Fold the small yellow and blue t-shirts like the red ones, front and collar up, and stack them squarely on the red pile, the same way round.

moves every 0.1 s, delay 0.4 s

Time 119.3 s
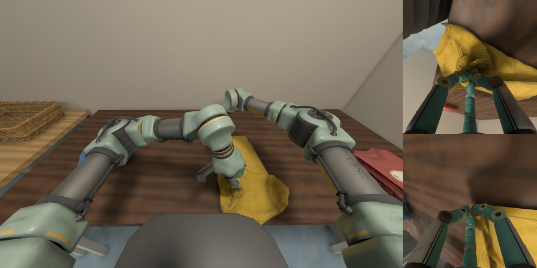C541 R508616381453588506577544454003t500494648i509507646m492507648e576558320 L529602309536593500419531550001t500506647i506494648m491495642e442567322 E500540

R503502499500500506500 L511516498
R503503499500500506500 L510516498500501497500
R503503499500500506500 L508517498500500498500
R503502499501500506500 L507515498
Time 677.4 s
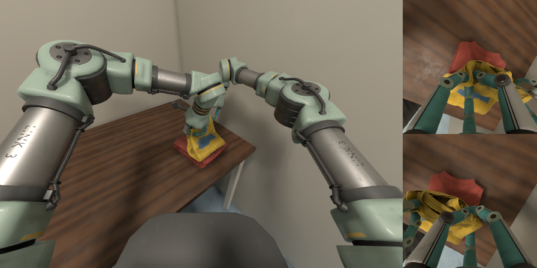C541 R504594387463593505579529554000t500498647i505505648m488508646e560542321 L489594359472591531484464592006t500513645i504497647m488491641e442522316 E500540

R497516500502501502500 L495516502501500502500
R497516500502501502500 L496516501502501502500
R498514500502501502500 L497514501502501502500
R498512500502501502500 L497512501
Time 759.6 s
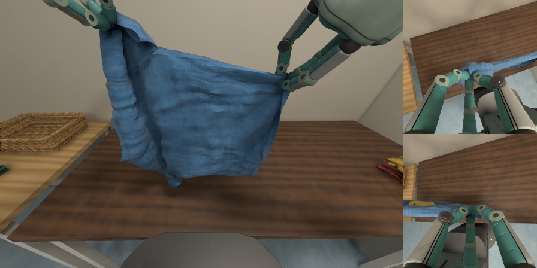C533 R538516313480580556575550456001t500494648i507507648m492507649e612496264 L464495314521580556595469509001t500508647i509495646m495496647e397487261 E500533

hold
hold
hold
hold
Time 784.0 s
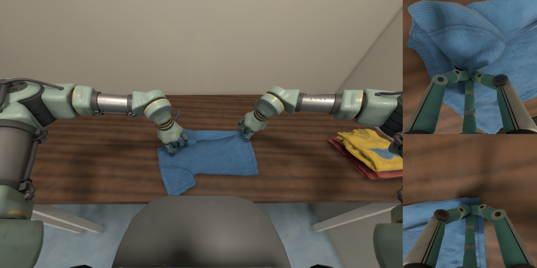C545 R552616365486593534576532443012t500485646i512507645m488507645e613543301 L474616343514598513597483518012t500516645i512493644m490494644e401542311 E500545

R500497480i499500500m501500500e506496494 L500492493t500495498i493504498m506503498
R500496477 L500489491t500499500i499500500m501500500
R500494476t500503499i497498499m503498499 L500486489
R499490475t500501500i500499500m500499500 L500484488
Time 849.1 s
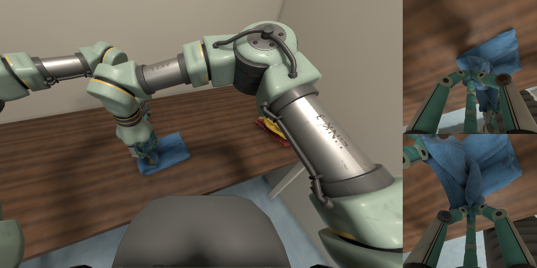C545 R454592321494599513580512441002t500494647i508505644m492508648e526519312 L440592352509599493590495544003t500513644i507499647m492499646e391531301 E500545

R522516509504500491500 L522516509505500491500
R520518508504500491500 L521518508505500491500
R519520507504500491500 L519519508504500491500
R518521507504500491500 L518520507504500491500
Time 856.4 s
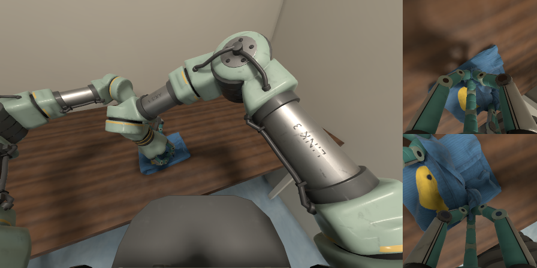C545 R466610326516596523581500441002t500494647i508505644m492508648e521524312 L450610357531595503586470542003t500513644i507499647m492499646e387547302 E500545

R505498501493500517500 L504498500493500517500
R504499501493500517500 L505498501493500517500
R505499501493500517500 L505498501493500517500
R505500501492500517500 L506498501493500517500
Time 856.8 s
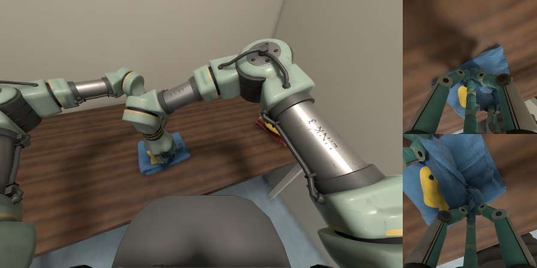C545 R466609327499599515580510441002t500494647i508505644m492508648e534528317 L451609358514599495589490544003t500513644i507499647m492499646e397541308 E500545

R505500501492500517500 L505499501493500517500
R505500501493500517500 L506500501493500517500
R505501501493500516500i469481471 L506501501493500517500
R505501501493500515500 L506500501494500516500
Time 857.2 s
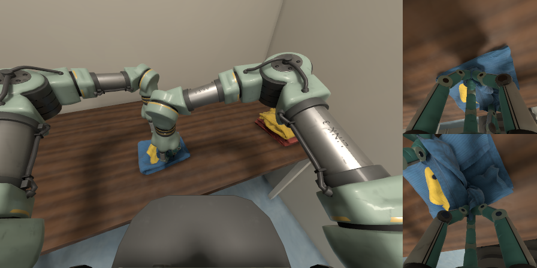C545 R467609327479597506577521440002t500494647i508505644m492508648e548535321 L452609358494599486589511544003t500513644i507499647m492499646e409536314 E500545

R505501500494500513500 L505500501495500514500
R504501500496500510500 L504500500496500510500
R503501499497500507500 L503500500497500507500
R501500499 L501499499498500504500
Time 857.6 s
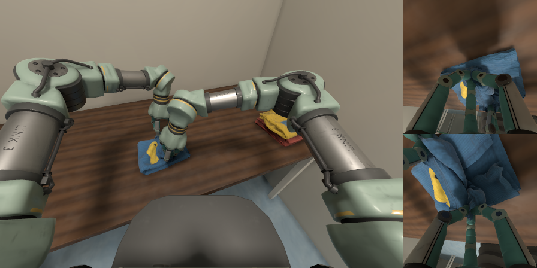C546 R467609327462593499573529438002t500494647i508505644m492508648e557542323 L452610358477595479586530542002t500513644i507499647m492499646e420535318 E500545

R500499499499500502500
hold
hold
hold
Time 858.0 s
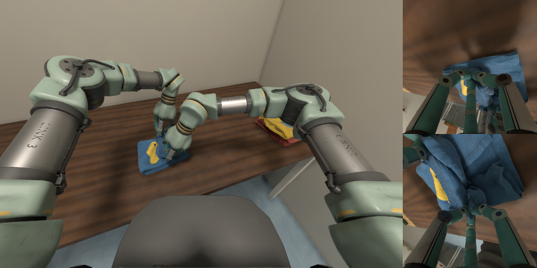C546 R468610327451587494569534436002t500494647i508505644m492508648e566550323 L453610359466590474581543540002t500513644i507499647m492499646e432535320 E500545

hold
R502499500499500502500 L502499499499500502500
R504499501498500505500 L503500500498500505500
R507500502497500508500 L506500502497500508500
R509500502496500510500 L508499503496500510500
R510500503496500511500 L509499503496500511500
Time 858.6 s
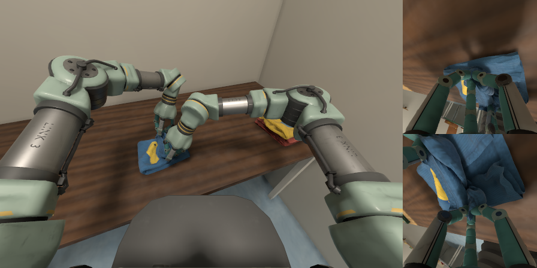C546 R468610328451587494569534436002t500494647i508505644m492508648e566551323 L453610359465590473581543540002t500513644i507499647m492499646e433535320 E500545

R509500503496500510500 L508499502496500510500e537519504
R507500502496500508500 L507499501497500508500e530518502
R504499501497500506500 L504499500498500506500e523516502
Le514511501
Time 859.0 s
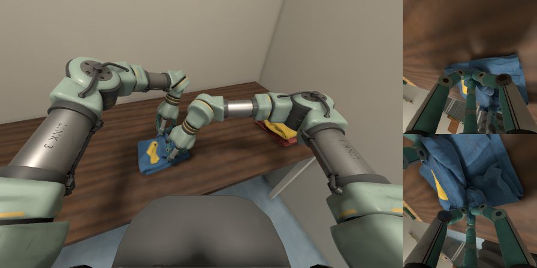C546 R470610329443582490565538435002t500494647i508505644m492508648e573557321 L455610360457585470576552538002t500513644i507499647m492499646e444537322 E500545

R501498499
hold
hold
L500499498
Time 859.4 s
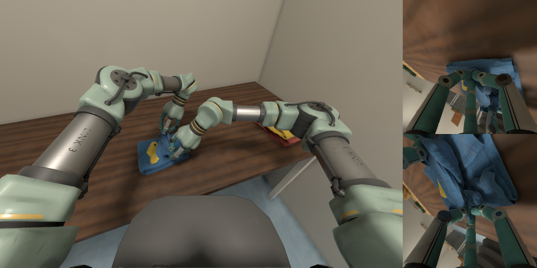C546 R472610329436575487562541433002t500494647i508505644m492508648e578562320 L457610361449580467571560536002t500513644i507499647m492499646e452541322 E500545

hold
hold
hold
R498499499 L498499497
hold
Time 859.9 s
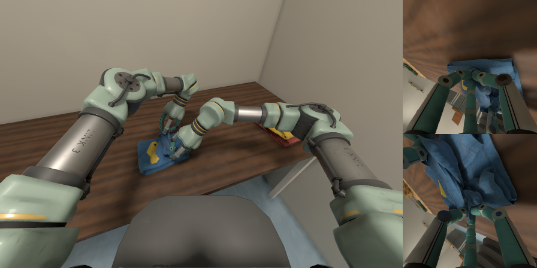C546 R472610329435575487561541433002t500494647i508505644m492508648e578562320 L457610361449579467571561536002t500513644i507499647m492499646e452542322 E500545

hold
L499499498
hold
hold
Rt500530478i472483476m534477467 L500499498t500476485i465517467m534516469
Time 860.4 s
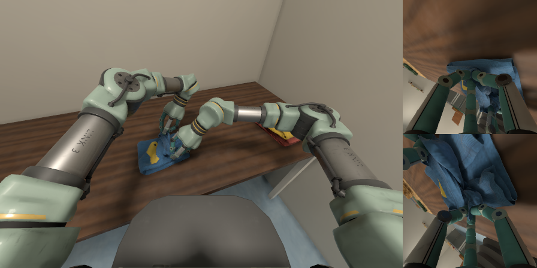C546 R472610330435575487561541433002t500494647i508505644m492508648e578562320 L457610360449579467571561536002t500513644i507499647m492499646e451541322 E500545

R501499499t500512490i486491490m518487484 Lt500489494i482507485m518507486
R502499499t500491497i505502500m496499496 L502499499t500505501i505494498m496494498
R504500500t500483499i513507503m487505499 L503500499t500511502i513489500m487489500
R506500501501500497500t500482500i515510504m485507500 L506501500501500497500t500513503i515489501m485489501
R508501503503500494500t500489501i511507503m489506502 L507501502502500495500m488492502
R511501505504500491500t500497501i504502501m496502501 L511501504504500491500t500502501i504498501m496497501
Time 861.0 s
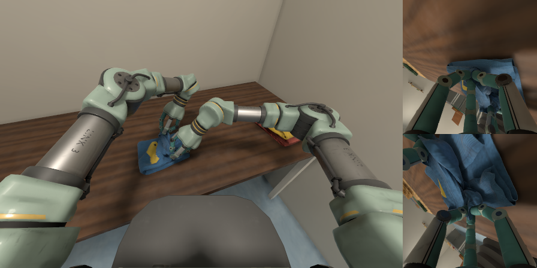C546 R472610330435575487561541433003t500491646i508504643m492506646e578562320 L457610361449579467571561536004t500513644i508497646m492497645e452542322 E500545

R514501505505500489500 L514501505505500488500
R518501507506500486500t500504499i495497498m505497498 L517501506506500486500t500499500i499501500m501501500
R521500508507500485500t500509496i487493495m512493495 L520501507507500485500
R523499509507500484500t500500501i500500501m500500501 L522499508507500484500
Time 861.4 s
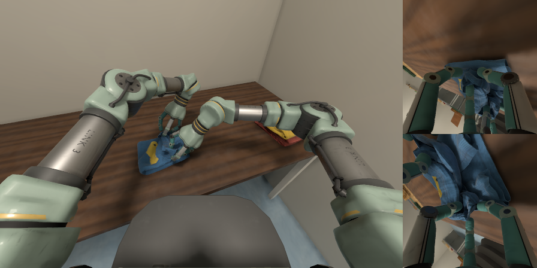C546 R475611331439579489564540434034t500475646i522513646m478512646e578560320 L460611362453582468574557537035t500525647i522487647m478487646e451542322 E500545

R524497509507500484500t500497501m496503502 L523497509507500484500
R523493509507500485500 L523493509507500485500
R522489509507500486500 L523489508507500486500
R520482508506500487500i501501500 L520482507506500487500
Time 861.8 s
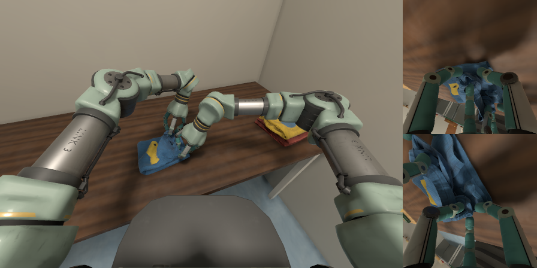C546 R482612334453588495570533436019t500481645i514508644m485508644e577551320 L467612365468591475582540540033t500524647i521488647m479488646e447542323 E500545

R517477506505500488500 L517477505505500489500
R511481503503500492500 L510481502503500492500
hold
L501496499
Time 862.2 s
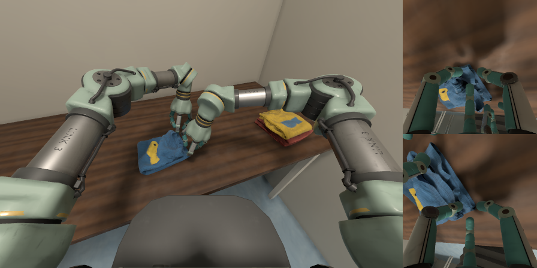C546 R490609338469595502575526439031t500476646i520512647m480512646e576541320 L475609369484597482587522543033t500524647i521488647m479488646e443541322 E500545

hold
hold
hold
R498498498500503500500t500496500i504502500m497502500 L498499497500503499500t500503500i502498500m497498500
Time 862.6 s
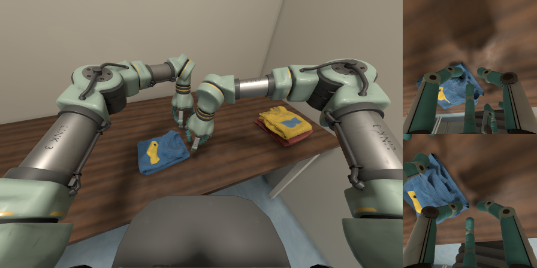C545 R493605339476597505576522439032t500476646i520512647m479512646e575535319 L478605370491598485589515544033t500524647i521488647m479488646e441539322 E500545

R497498497500505500500t500488500i511506500m489506500 L497499497500506498500t500510500i508495500m492495500
R495499496499509499500 L495498497500511497500
R494499495499512499500 L494498496500515497500
R494498494499514499500 L493497496500518496500
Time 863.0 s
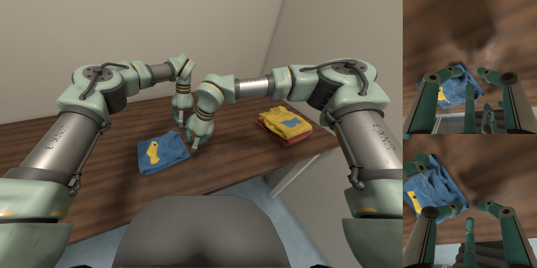C546 R493605339476597505576522439033t500475646i521512647m479513647e575535319 L478605370491598485589515543034t500525647i521488647m479488646e441539322 E500545

R493498494499515499500 L493497495499519495500
R493498494499516499500 L493497495499520495500m499500500
R492498493498517499500 L493498496499520495500
R492498493498517500500 L493498496499521495500
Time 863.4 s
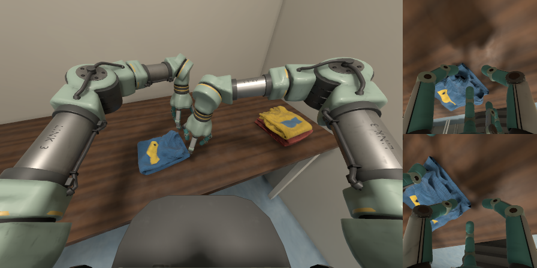C546 R492605338477597507568521429056t500464646i531518647m469518647e572534319 L476605369492599486595511528051t500534647i529483647m471483646e438538322 E500545

R492498493498516500500 L493497495499521494500
R493498494499516499500 L492497495499520494500
R493498494499516499500 L492497495499520495500
R492498494499517499500 L492497496499520495500
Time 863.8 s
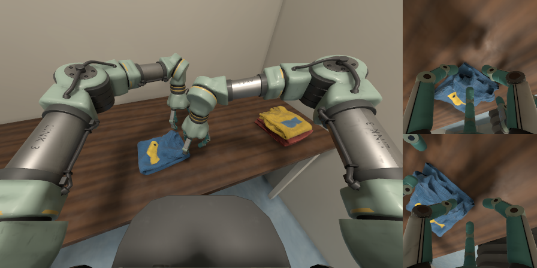C546 R489604336480598509553519417056t500464646i531518647m469518647e569534320 L474604368495599486600506504052t500534647i529483647m471483646e433538321 E500545

R492498493498517499500 L493497496499520495500
R493498494498517499500 L493498496499520495500
R493498494499516499500 L493498496500520495500
R494498494499514499500 L494498496500519495500
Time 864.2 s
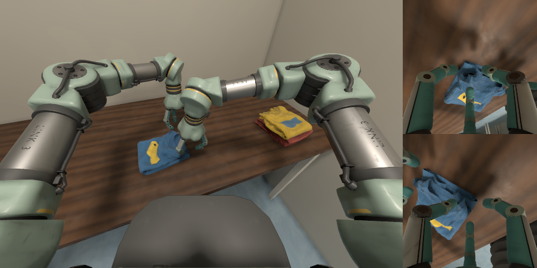C546 R486604334483598511536517408056t500464646i531518647m469518647e565533320 L472603367498599486598499480052t500534647i529483647m471483646e429537320 E500545

R495498494499512499500 L495497496500516496500
R496498496499510500500 L496498496499512497500
R497499497499507500500 L498498497499508498500
R499499498500504500500 L499499498499505499500
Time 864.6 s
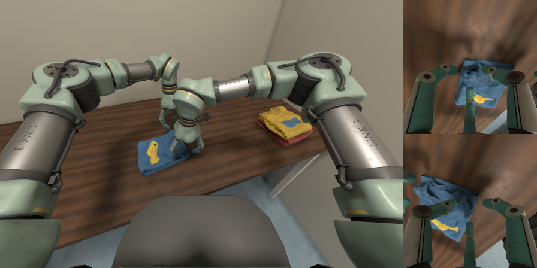C546 R484604333486598512517515403056t500464646i531518647m469518647e561532321 L469603366501599486590493457052t500534647i529483647m471483646e425537319 E500545

hold
hold
hold
hold
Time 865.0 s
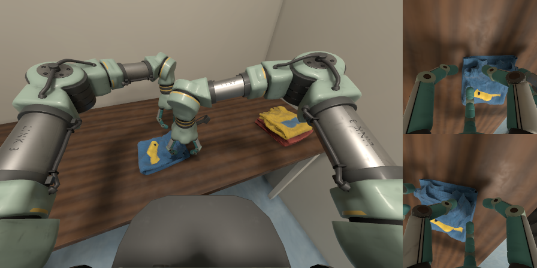C546 R483604332488598512508513401056t500464646i531518647m469518647e559532321 L468603366502599485584490447052t500534647i529483647m471483646e424537319 E500545

hold
L501498499
L502498499
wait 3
R499502499
R498507500
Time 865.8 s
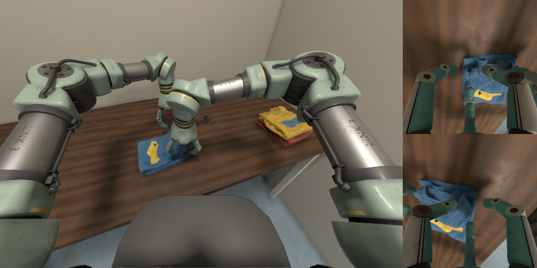C546 R483604332488598513508514401056t500464646i531518647m469518647e559532321 L468603366502599484584490446052t500534647i529483647m471483646e424537319 E500545

R496513501
R496517501
R496520502
R496521502
R497521501
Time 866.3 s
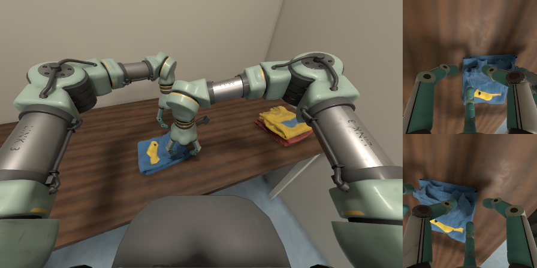C545 R482605332488598513508514401056t500464646i531518647m469518647e558534321 L468603366502599484584490446052t500534647i529483647m471483646e424537319 E500545

R498518500
R499514500
R500509500
hold
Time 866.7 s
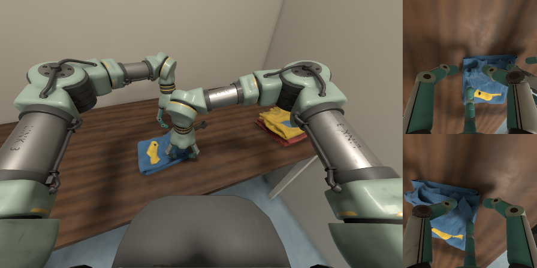C546 R481613333488598513508514401056t500464646i531518647m469518647e556539322 L468603366502599484584490446052t500534647i529483647m471483646e424537319 E500545

R501502499
hold
hold
Rt500502501i497498500m502499501
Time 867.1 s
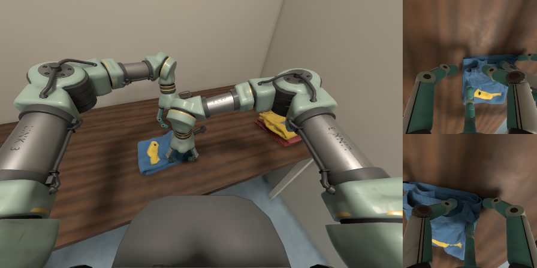C546 R480617333488598513508514401056t500464646i531518647m469518646e555541323 L468603366502599484584490446052t500534647i529483647m471483646e424537319 E500545

Rt500504500i496498500m504498500
R500501500t500504500i496498500
Rt500505500i496498500m504498500
Rt500505500i496498500
Rt500505500i496498500m504498500
Rt500505500i496498500
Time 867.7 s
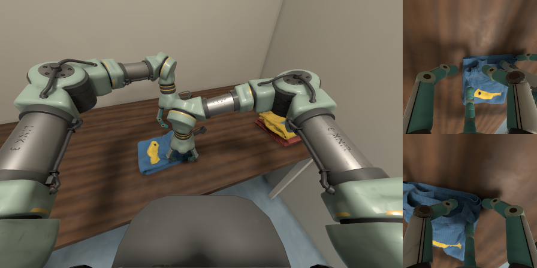C545 R480618333487598513508514401051t500467647i528516647m470517646e555542323 L468603366502599484584490446052t500534647i529483647m471483646e424537319 E500545

Rt500505500i496497500
Rt500505500i496497500m504499501
Rt500505500i496497500m499501501
Rt500505500i496498500
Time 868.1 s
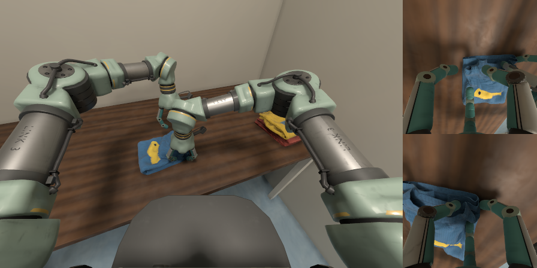C545 R480618333487598513508514401043t500472647i525514647m472516646e555542323 L468603366502599484584490446052t500534647i529483647m471483646e424537319 E500545

Rt500505500i495498500
Rt500505500i495498500m500501500
R501501499t500505500i495497500
Rt500505500i495497500
